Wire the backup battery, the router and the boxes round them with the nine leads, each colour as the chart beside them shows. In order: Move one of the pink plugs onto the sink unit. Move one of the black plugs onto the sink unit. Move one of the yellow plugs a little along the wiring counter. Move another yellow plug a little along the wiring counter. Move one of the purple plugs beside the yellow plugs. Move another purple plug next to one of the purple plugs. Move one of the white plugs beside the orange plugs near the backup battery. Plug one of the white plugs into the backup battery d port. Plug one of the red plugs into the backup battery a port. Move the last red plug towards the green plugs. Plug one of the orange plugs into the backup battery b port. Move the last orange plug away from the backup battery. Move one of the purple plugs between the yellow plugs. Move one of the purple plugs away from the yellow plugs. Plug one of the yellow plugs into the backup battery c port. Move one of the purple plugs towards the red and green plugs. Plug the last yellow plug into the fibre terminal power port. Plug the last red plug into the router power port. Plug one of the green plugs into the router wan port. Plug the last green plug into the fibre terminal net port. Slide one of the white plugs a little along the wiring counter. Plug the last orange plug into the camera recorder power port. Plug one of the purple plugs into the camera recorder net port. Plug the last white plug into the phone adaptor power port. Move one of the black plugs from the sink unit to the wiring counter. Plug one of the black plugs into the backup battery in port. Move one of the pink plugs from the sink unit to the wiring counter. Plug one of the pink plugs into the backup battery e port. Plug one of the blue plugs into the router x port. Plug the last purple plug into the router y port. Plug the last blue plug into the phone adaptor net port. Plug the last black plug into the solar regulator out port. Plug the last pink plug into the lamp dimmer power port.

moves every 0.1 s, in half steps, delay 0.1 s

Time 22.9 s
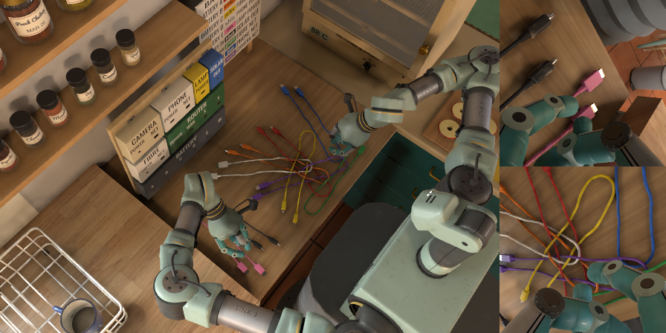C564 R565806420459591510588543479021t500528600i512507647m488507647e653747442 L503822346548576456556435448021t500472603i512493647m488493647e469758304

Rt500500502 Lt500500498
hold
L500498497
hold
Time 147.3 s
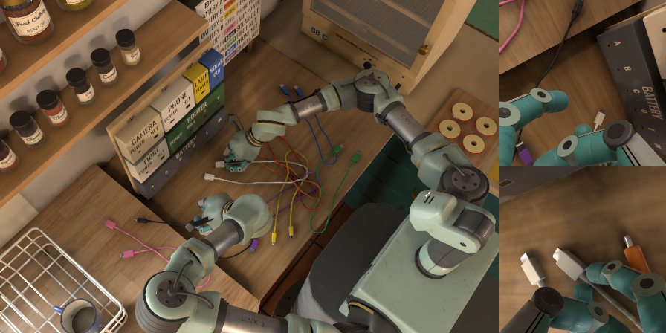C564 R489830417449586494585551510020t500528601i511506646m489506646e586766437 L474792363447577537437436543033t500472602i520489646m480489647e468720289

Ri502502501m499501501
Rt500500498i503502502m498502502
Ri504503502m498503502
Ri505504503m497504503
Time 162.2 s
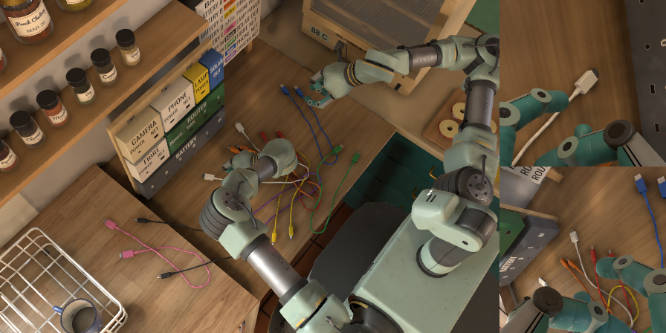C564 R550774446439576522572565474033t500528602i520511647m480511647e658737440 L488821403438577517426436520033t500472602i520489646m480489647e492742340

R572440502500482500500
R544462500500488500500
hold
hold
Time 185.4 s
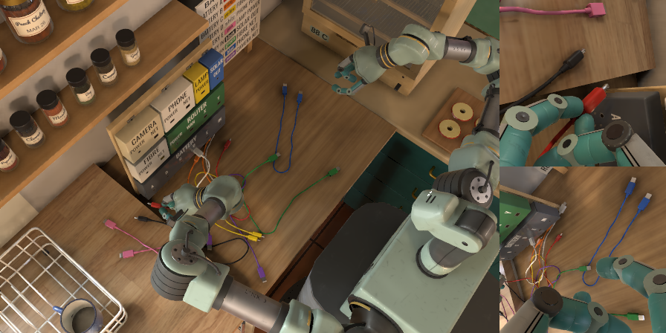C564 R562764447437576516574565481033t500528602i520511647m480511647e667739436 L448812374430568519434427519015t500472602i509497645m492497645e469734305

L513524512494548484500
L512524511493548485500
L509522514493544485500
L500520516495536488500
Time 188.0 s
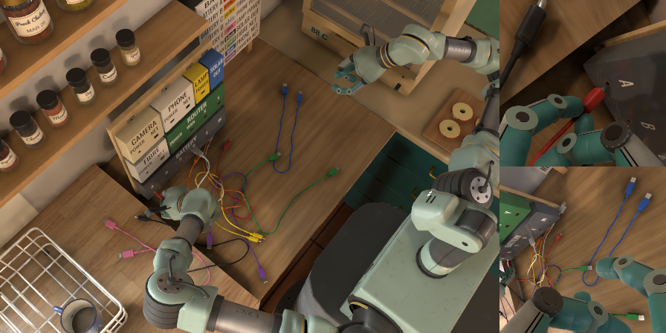C564 R562765447437576516574565481033t500528602i520511647m480511647e667739436 L446821382450576541441435549015t500472602i509497645m492497645e466742296

L497504505
L495500504
L495496504
hold
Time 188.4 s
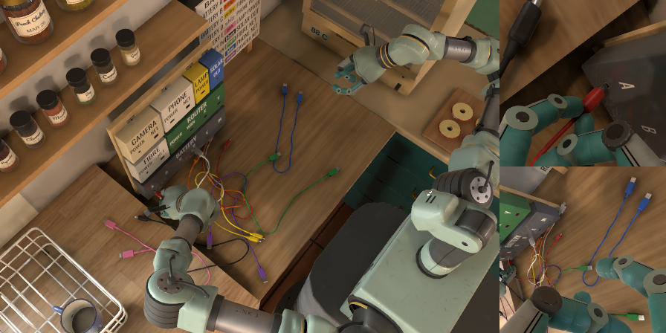C564 R562765447437576516574565481033t500528602i520511647m480511647e667739436 L446822383450576542441435548015t500472602i509497645m492497645e466743297

hold
hold
hold
L497496497
L495496497
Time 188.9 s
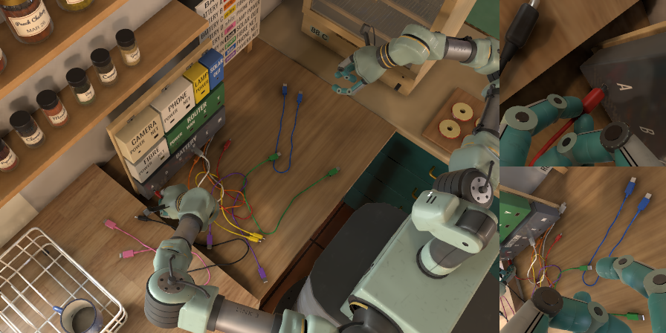C564 R562765447437576516574565481033t500528602i520511647m480511647e667739436 L445821383450576542441435548015t500472602i509497645m492496645e466743297

L496494498
L497494500
L498496504
hold
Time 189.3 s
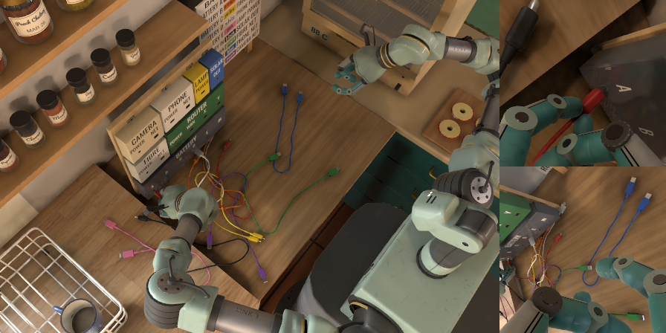C564 R562765447437576516574565481033t500528602i520511647m480511647e667739436 L445821383450576542441435548016t500472602i509496646m492496645e466743297

L497502503
hold
L496500498
L496496498
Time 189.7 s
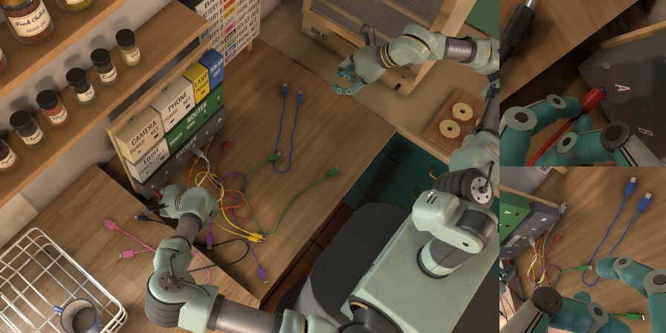C564 R562765447437576516574565481033t500528602i520511647m480511647e667739436 L445821384450576542441435548016t500472602i509495646m492495645e466744297

hold
hold
hold
L494496502
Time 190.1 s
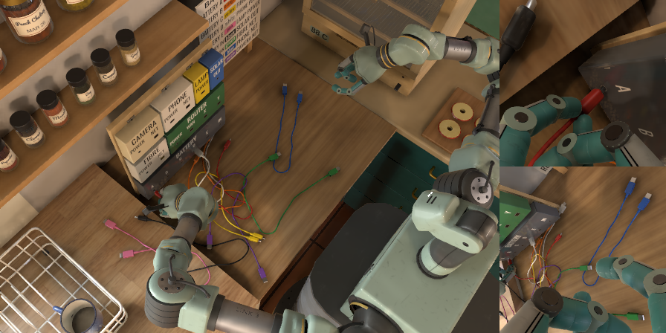C564 R562765447437576516574565481033t500528602i520511647m480511647e667739436 L445821384450576542441435548016t500472602i509495646m492495645e466744297

L493494504
L488492507
L483490511
L480488514
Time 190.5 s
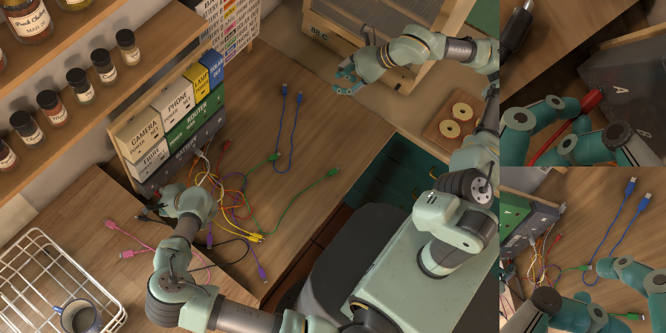C564 R562764447437576516574565481033t500528602i520511647m480511647e667739436 L444821384450576542441435548017t500472602i509494646m492493646e466744297

L477488516t500500498
L474488519i489506494m510507494
L473490520i489508494m510508494
L476492518i490509494m510509494
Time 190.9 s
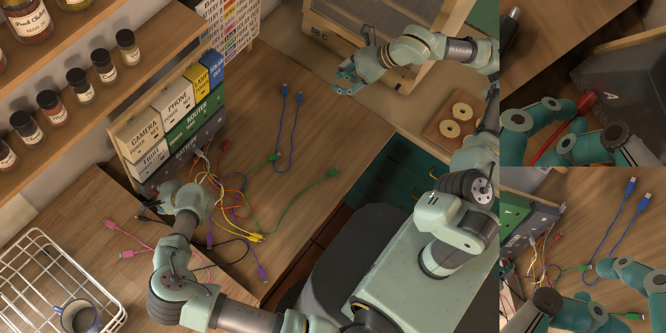C564 R562764447437576516574565481033t500528602i520511647m480511647e666739436 L443820386451577541441436549021t500472600i509489646m492489646e466743299

L474492516i489509494m510509494
Li492508495m509509495
L479496512
L487498506
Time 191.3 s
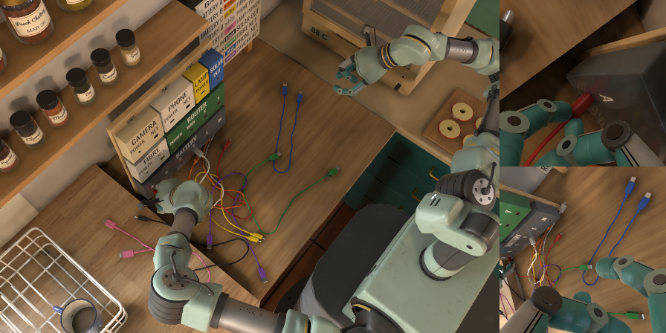C564 R562764446437576516574565481033t500528602i520511647m480511647e666739436 L442819386451577541440436549026t500472600i510485646m492485646e467743299

L496502498
L505506491
L511506485
L510504487
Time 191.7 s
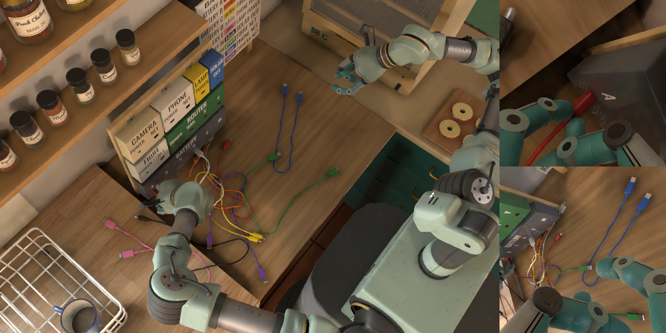C564 R562765447437576516574565481033t500528602i520511647m480511647e666739436 L443820386451576542441435548020t500472600i510490646m492490646e466744298

Lt500500503i491505496m509506496
R503496495500500500500 Lt500500501i492502496m509503496
hold
Li492502496m509503495
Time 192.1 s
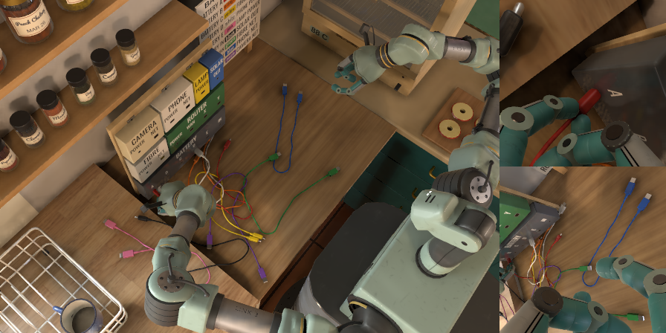C564 R562765447437576516574565481033t500528602i520511647m480511647e667739436 L444820385450576542441435548018t500472601i510493646m492494646e466744297

hold
Lt500500501i503498500m494497500
Li504497500m494496499
Li506496500m494495499
Lt500500498i503498500m496496500
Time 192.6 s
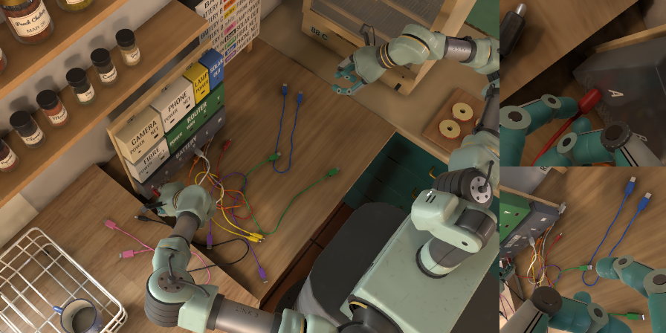C564 R562765447437576516574565481033t500528602i520511647m480511647e667739436 L444821385450576542441435548023t500472602i513491645m488491645e466744297

Li500501501m500500501
Li498502501m502503502
Li497502501
hold
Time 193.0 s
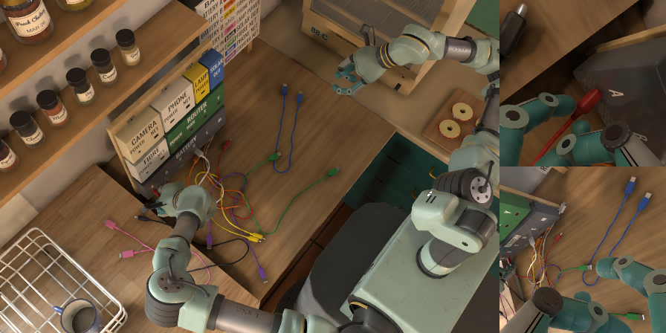C564 R562765447437576516574565481033t500528602i520511647m480511647e667739436 L444821385450576542441435548023t500472600i513492646m487492646e466744297

Li499501500
Lt500500501
Lt500500502m500501500
Lt500500502
hold
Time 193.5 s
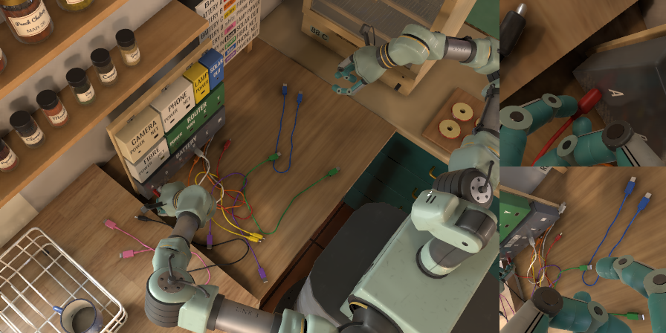C564 R562765447437576516574565481033t500528602i520511647m480511647e667739436 L444820385450576542441435548021t500472602i512493646m488493647e466744297

hold
R484498493 Lt500500498
R463500490499502498500
R429506484500504497500e426466530
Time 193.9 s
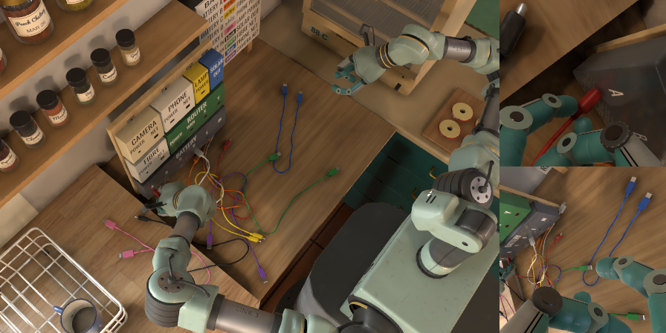C564 R560765446437576516574565481033t500528602i520511647m480511647e665738437 L444820385450576542441435548021t500472601i512493646m488493647e466744297

R398516478500506497500e396456538
R376526474500506497500
R365534470500508497500 Lt500500501
R364546468499508496500
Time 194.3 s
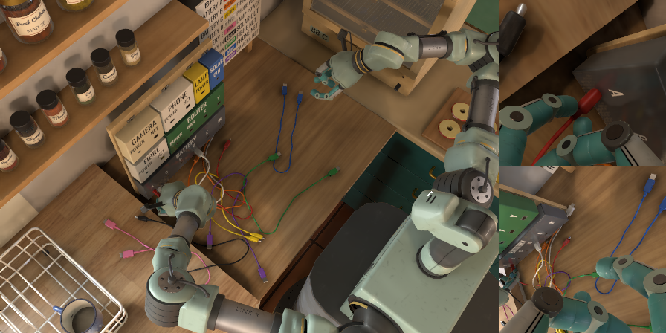C564 R543769443440578517575563478033t500528602i520511647m480511647e647732443 L443821385450576542441435548021t500472600i512493646m488493647e466744297

R364554468500508497500 Lt500500502
R368562470500508497500
R372570469500508497500
R377578472499508498500 Lt500500498
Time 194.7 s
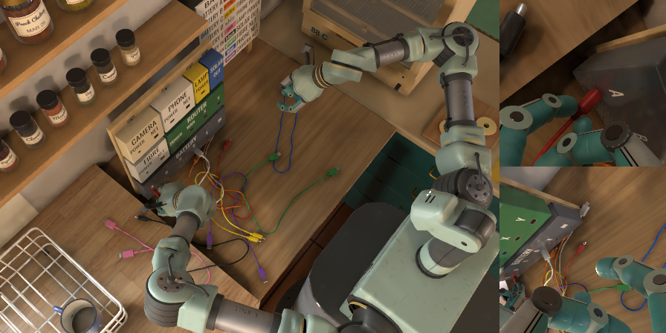C564 R521778439443579520575561474033t500528602i520511647m480511647e623731446 L444821385450576542441435548021t500472602i512493646m488493647e466744297

R383586473499508498500e360534492
R389594476499508498500e368542486
R397602477500508497500
R408610481500508497500
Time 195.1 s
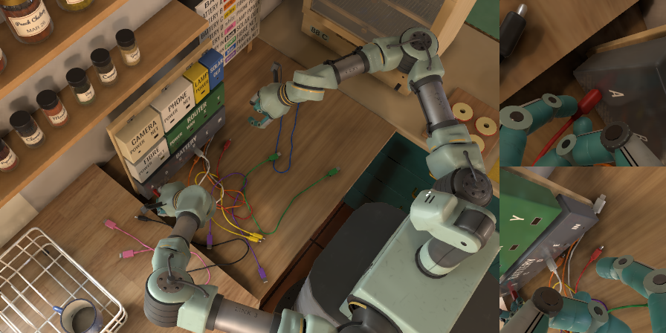C564 R503793435445581521575559471033t500528602i520511647m480511647e602737444 L443821385450576542441435548021t500472600i512493646m488493647e466744297

R421616483500508497500 Lt500500501
R439614489500506497500
R457606492499506498500 Lt500500502
R475580495 Lt500500502
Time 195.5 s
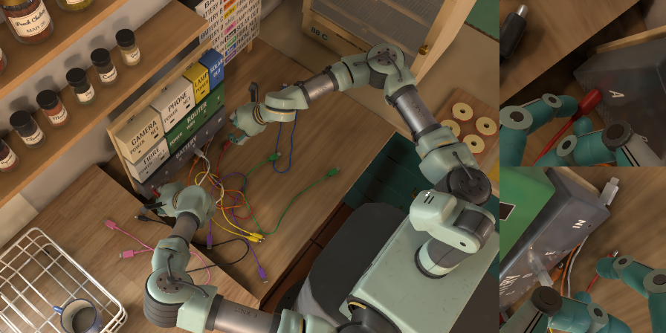C564 R491812433448582523575557468033t500528602i520511647m480511647e588748440 L443821385450576542441435548021t500472601i512493646m488493647e466744297

R487554497
R496528498500502500500 Lt500500498
hold
hold
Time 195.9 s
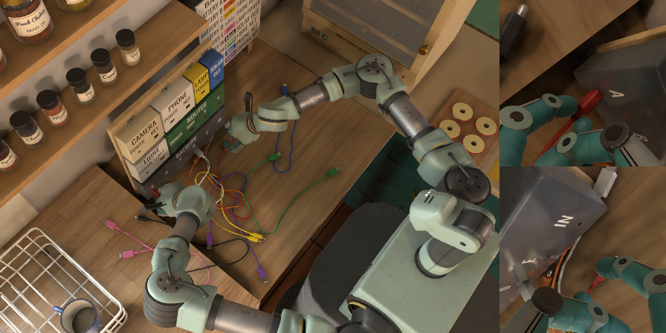C564 R489819433448582523575557466033t500528602i520511647m480511647e585753439 L444821385450576542441435548021t500472601i512493646m488493647e466744297

hold
hold
R500494497500504500500 L505490496t500500501
R500490494501510502500 L509482492
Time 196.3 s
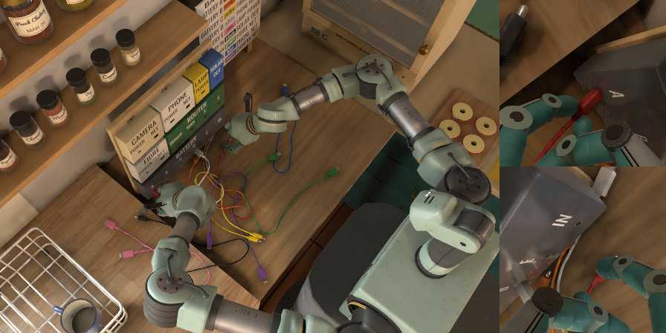C564 R489820433448582524575557466033t500528602i520511647m480511647e585753439 L443820385450576542441435548021t500472600i512493646m488493647e466744297

R499482490501522502500 L517462483498502501500t500500502
R501476486503532503500 L523446475499504498500t500500502
R502472480503540503500 L532430460499510498500e495446460
R501472476503544503500 L534418448499516498500t500500498
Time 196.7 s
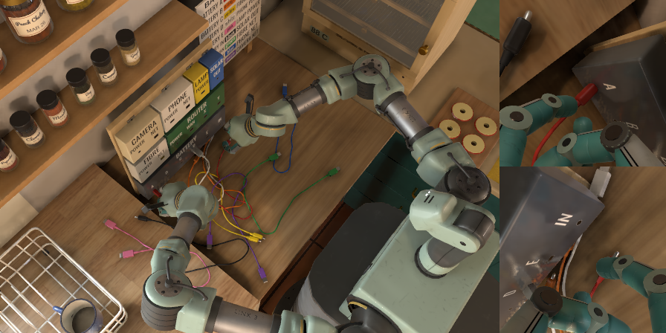C564 R489817432451581532568558456033t500528602i520511647m480511647e582751438 L446814382451576543442435549021t500472602i512493646m488493647e465738293

R500474472503546503500 L537410429497526500500
R498476470503548503500e436474465 L537408417497534500500
R499480467504548502500 L535408405499538498500
R497484466504548502500 L533412399500540500500
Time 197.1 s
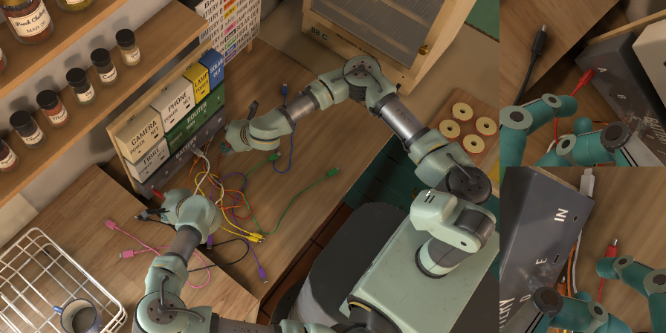C564 R489813428460580544554560441033t500528602i520511647m480511647e573747433 L452800370458577549451436559021t500472600i512493646m488493647e464728276

R499492464504548502500e425460445 L531418401500538500500t500500501e516460361
R500498466504548502500e424458438 L528426406500536500500e524464373
R501506470504548502500e425462432 L525442427500528500500t500500502e522478398
R499514474504548502500e431482433 L519458448500520500500t500500502e518488428
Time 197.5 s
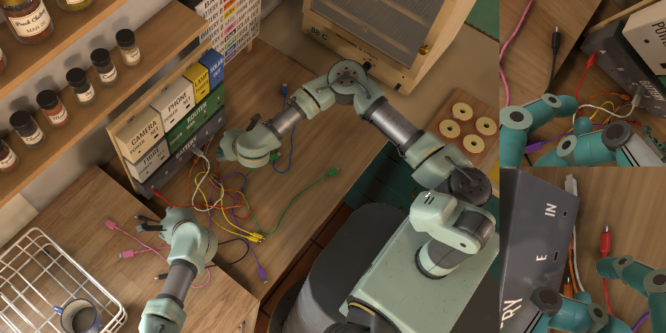C564 R489813423472579555536562430033t500528602i520511647m480511647e562741424 L457788355469576557464435567021t500472601i512493646m488493647e468722254

R500522482504548502500e436504436 L512476471
R498526488504548502500e445518441 L507486489499506498500t500500498
R500528494503546500500 Lt500501497
R500528497503542500500
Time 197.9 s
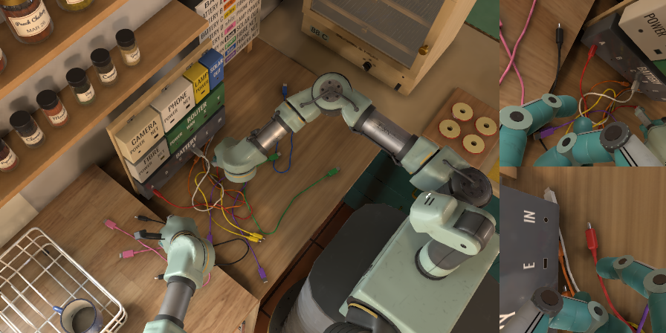C564 R488817420487577562516564424033t500528602i520511647m480511647e553742414 L458785351472576558467435569021t500472600i512493646m488493647e469722249

R503522497503534500500
R503514500503524500500 L504496499
R503506500501514502500 Lt500500501
Lt500499502
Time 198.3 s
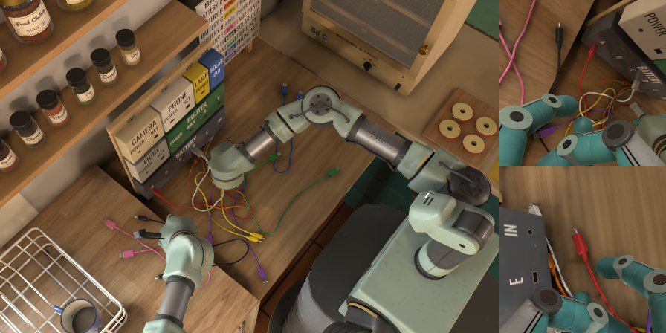C564 R489820420497576564504565424033t500528602i520511647m480511647e549745409 L458785351472577558467436569021t500473599i512493646m488493647e469721249

Lt500499502
Lt500499502
hold
Lt500500498
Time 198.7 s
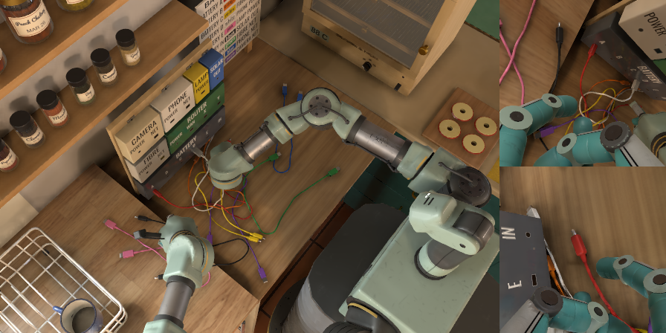C564 R489821420498577564503564424033t500528602i520511647m480511647e549746409 L458785351472577558467436569021t500472602i512493646m488493647e469721249

Lt500501498
hold
R504498502 L505498503
R505498503
Lt500500501
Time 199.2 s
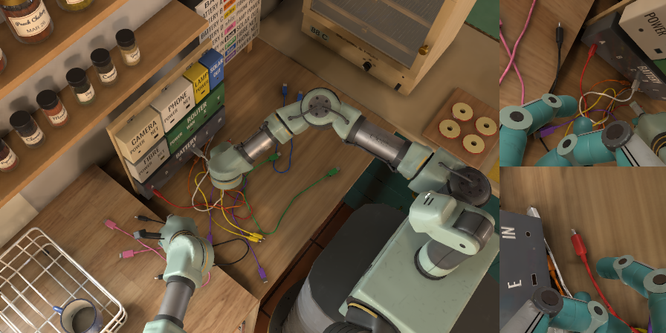C564 R489821421498576564503564424033t500528602i520511647m480511647e549746409 L458785351472577558467436569021t500472600i512493646m488493647e469721249

hold
Lt500499502
hold
hold
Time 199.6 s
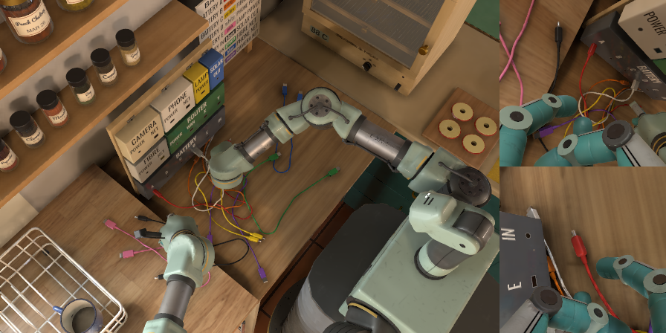C564 R489821421498577564503564424033t500528602i520511647m480511647e549746409 L458785352472577558467436569021t500472602i512493646m488493647e469721250

Ri498500500m502499500 Lt500500498
hold
Lt500501498
Rm501500500
hold
Lt500500501
hold
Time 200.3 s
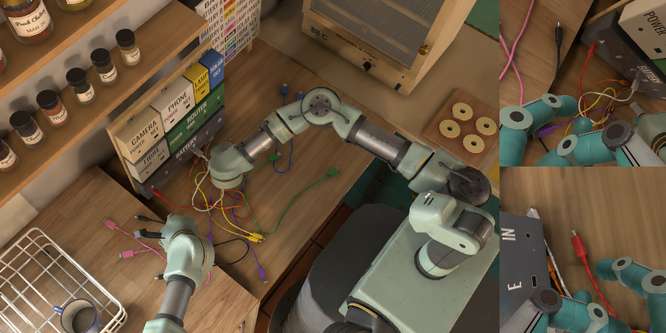C564 R489821421498577564503564424031t500528602i518511647m481510647e549746410 L458785352472577558467436569021t500472600i512493646m488493647e469721250

Lt500499502
hold
hold
Lt500500498
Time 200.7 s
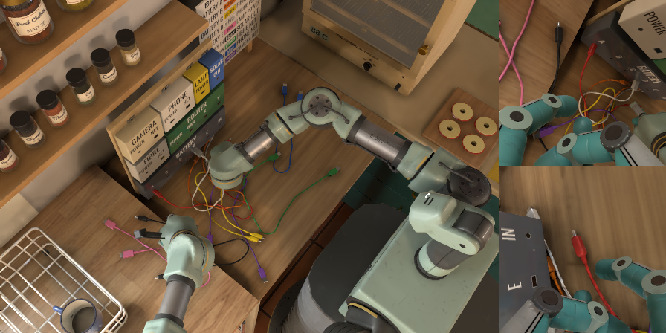C564 R489821421498577564503564424031t500528602i518511647m481510647e549746410 L458785352472577558467436569021t500472601i512493646m488493647e469721250

Lt500501498
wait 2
R504502507
R503506519 Lt500500501
R503514534
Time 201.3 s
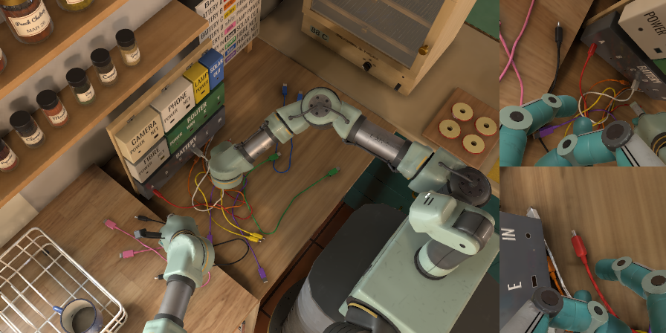C564 R489821421498577564503564424031t500528602i518511647m481510647e549746410 L458785352472577558467436569021t500472600i512493646m488493647e469721250

R501520548 Lt500499502
R501526554
R501528551
R501528538 Lt500500498
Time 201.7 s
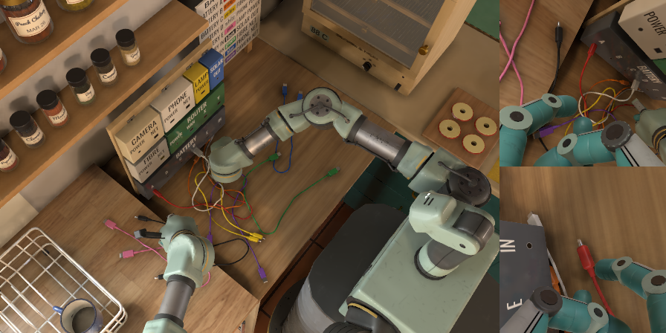C564 R488825428498577564503564423031t500528602i518511647m481510647e551750412 L458785352472577558467436569021t500472602i512493646m488493647e469721250

R502526524 Lt500501498
R502522512 L504496499
R503516503
R503508500
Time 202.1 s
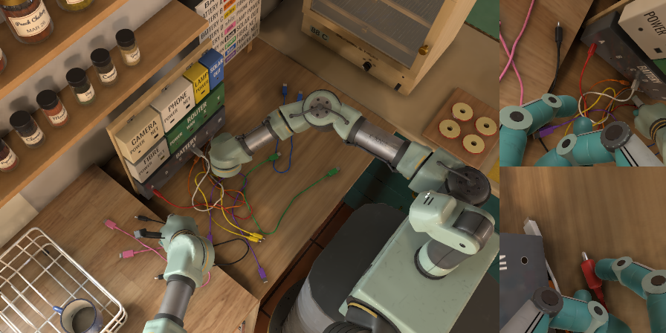C564 R488829433498577564503564424031t500528602i518511647m481510647e551753412 L458785352472577558467436569021t500472600i512493646m488493647e469721250

Lt500500501
hold
Ri501502501m501503501 Lt500499502
R504502502i501503501m501504501
